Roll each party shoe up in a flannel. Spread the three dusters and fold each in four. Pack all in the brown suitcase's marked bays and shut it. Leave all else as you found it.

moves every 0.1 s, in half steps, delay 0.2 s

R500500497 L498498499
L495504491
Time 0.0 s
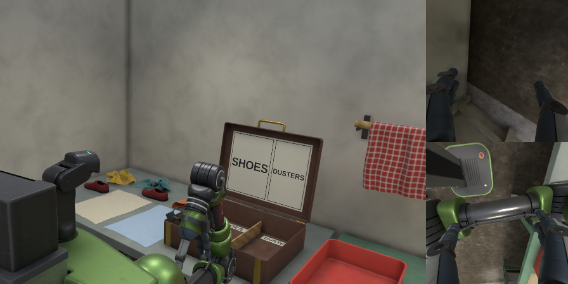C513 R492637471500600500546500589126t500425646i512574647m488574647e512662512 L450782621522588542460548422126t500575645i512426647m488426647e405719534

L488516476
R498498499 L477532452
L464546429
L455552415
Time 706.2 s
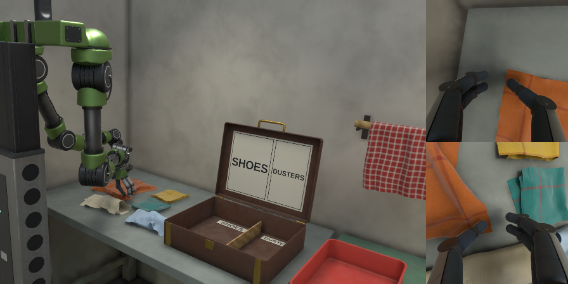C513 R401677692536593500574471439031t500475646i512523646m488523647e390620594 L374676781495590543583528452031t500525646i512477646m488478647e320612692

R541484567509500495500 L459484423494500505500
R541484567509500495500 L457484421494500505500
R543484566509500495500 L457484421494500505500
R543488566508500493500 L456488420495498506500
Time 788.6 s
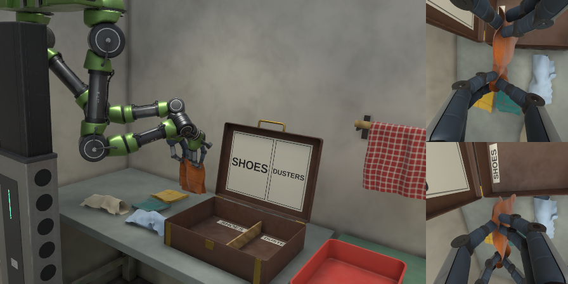C513 R493618635514595527444530423000t500492646i512511646m488507648e397588576 L474618649534593511444529423000t500507643i512492647m488488645e379566650

B500440500
B500439500
B500438500
B500437500
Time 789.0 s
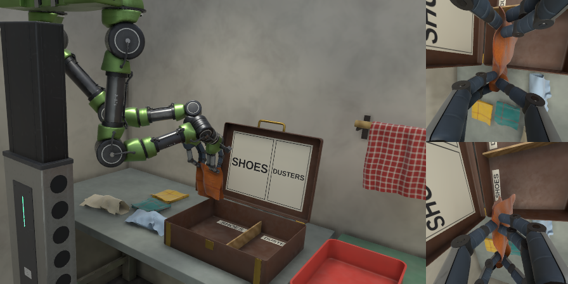C513 R513618621514595527444530423000t500492646i512511646m488507648e417588562 L494618635534593511444529423000t500507643i512492647m488488645e399566636

B500438501
B500440501
B500442500
B500445500
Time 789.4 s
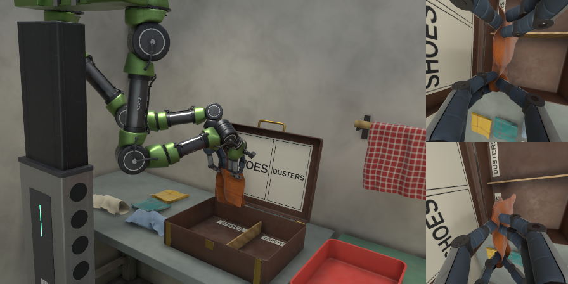C513 R535618606514595527444530423000t500492646i512511646m488507648e438588546 L516618619534594511444529423000t500507643i512492647m488488645e420567620

B500449500
B500453500
B500458500
B500464500
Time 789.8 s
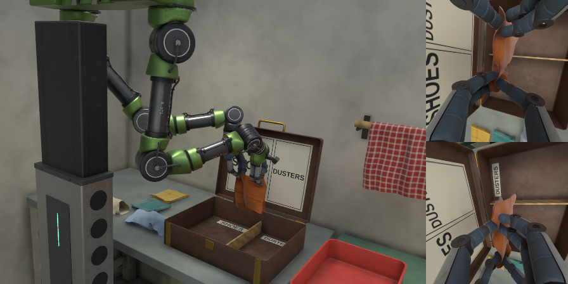C513 R554618592514595527444530423000t500492646i512511646m488507648e457588532 L535618606534594511444529423000t500507643i512492647m488488645e439567606

B500470500
B500476500
B500483500
B500490500
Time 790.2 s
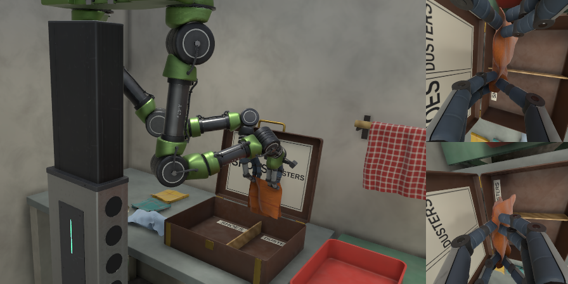C513 R567618582514595527444530423000t500492646i512511646m488507648e470588523 L548618596534594511444529423000t500507643i512492647m488488645e452567597

hold
hold
hold
hold
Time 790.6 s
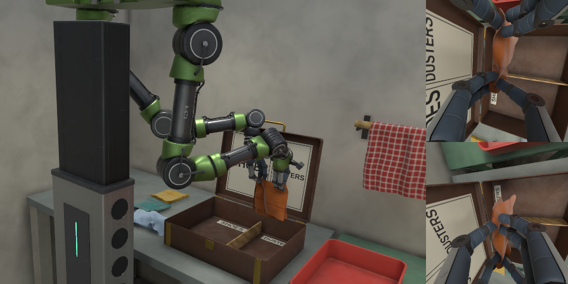C513 R571618580514595527444530423000t500492646i512511646m488507648e474588520 L552618593534594511444529423000t500507643i512492647m488488645e456567594

hold
hold
hold
hold
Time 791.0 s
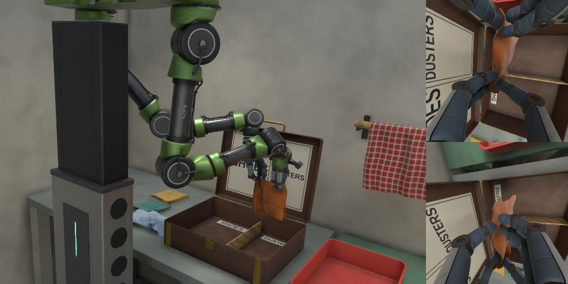C513 R571618580514595527444530423000t500492646i512511646m488507648e474588520 L551618594534593511444529422000t500507643i512492647m488488645e457566594

hold
hold
R497504500e502506501 L497504500e503504500
R498520499e502522501 L498518499e503518500
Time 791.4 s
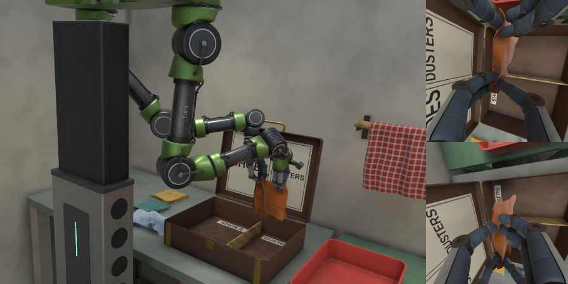C513 R571618580514595527444530423000t500492646i512511646m488507648e474588520 L552618594534594511444529423000t500507643i512492647m488488645e457567594

R498538499e502538501 L498538499e503536500
R498554499e500550500 L497554498e500548500
R497560500e500552500 L496560499e500552500
R497558500e500552500 L496558499e500552500
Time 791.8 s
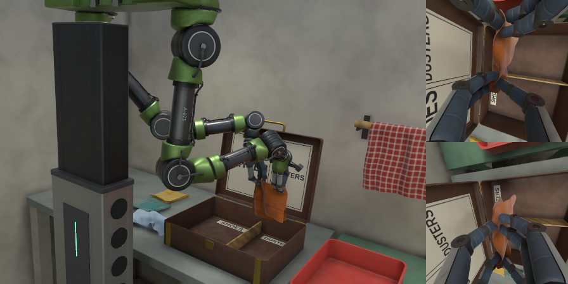C513 R571621580514595527444530423000t500492646i512511646m488507648e474590520 L552621594534594511444529423000t500507643i512492647m488488645e457569594

R496546499e502552501 L497546500e502550501
R496526499e504544501 L497528500e503542500
R498510499
R498500499
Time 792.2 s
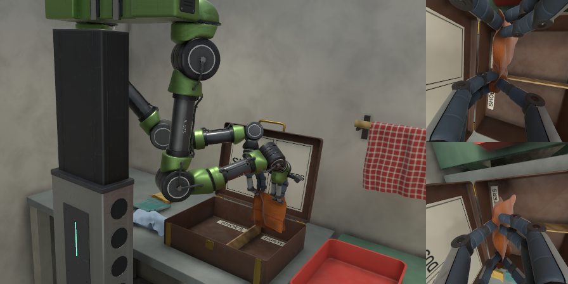C513 R571631580514595527444530423000t500492646i512511646m488507648e474599520 L552631594534594511444529423000t500507643i512492647m488488645e457578594

hold
hold
hold
hold
R506502505498500499500 L504500505498500499500
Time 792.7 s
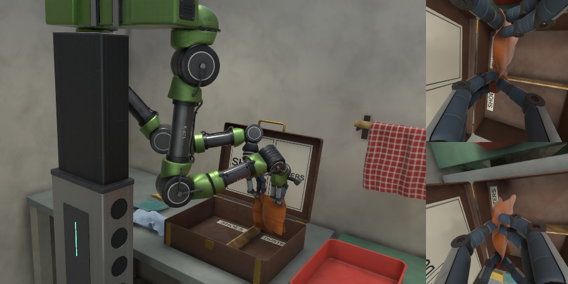C513 R571633580514595527444530423000t500492646i512511646m488507648e474603520 L552633594534593511444529423000t500507643i512492647m488488645e457582594

R515504509 L511502511498502496500
R525506514497500498500 L519504517
R527510518 L524508521
R528512522 L527510524
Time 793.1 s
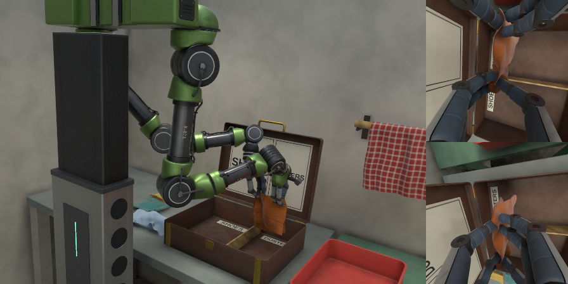C513 R572633580514595526444530423000t500492646i512511646m488507648e476603521 L553633594534593510444529422000t500507643i512492647m488488645e457581595

R527514524500502497500 L527514524498500499500
R526516522 L524516524
R523520523 L520520523
R520522520 L517522521
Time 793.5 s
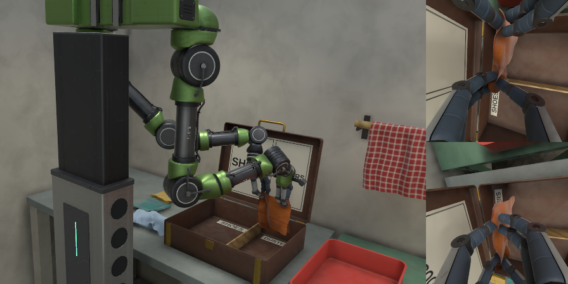C513 R577635584515596525444529422000t500492646i512511646m488507648e481603523 L558635598535593510444529423000t500507643i512492647m488488645e462577597

R518524519 L515524519
R513524515 L512524517
R510522513 L509520515
L504514508
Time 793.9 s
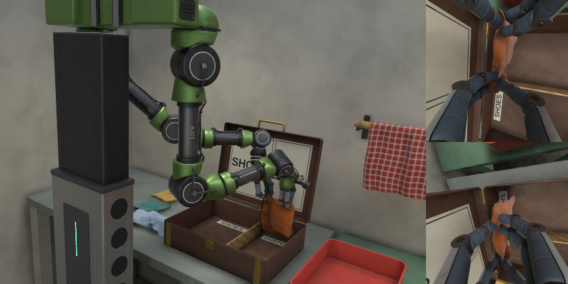C513 R581639588516596525444529423000t500492646i512511646m488507648e485604524 L562639602535593509444529422000t500507643i512492647m488488645e467571599

R500506503
hold
hold
hold
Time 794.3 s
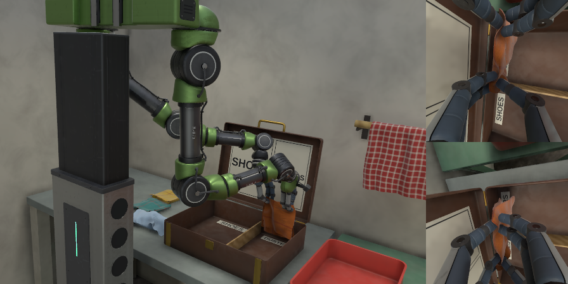C513 R583642590516596525444530423000t500492646i512511646m488507648e486604525 L564643604535593509444529422000t500507643i512492647m488488645e469568600

hold
hold
hold
R495504494 L492502494
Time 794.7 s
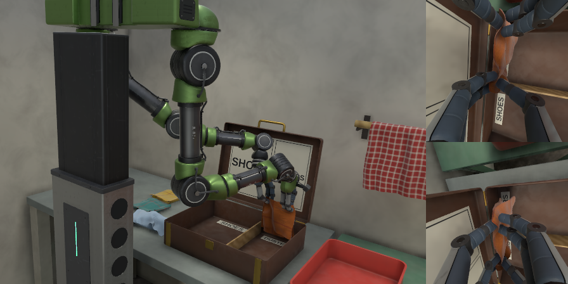C513 R583643590516595525444530423000t500492646i512511646m488507648e486604525 L564643604536593509444529422000t500507643i512492647m488488645e469568600

R491512488 L486510489500502497500
R486520482 L482520484
R483524479 L480524480
R481528475 L480528477
R480532474 L477532474
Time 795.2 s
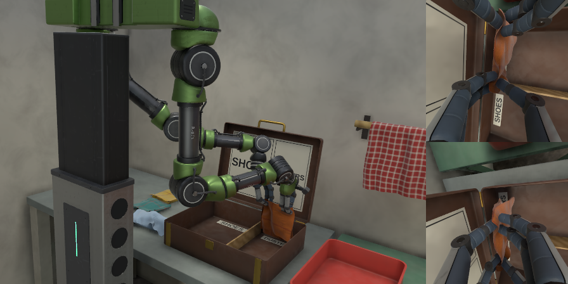C513 R582645588516596525444530423000t500492646i512511646m488507648e485604524 L562645602537593509444530423000t500507643i512492647m488488645e468570599

R478536470 L476534472
R476536469 L475534470
R474538468 L472538468
R474538468 L471538465
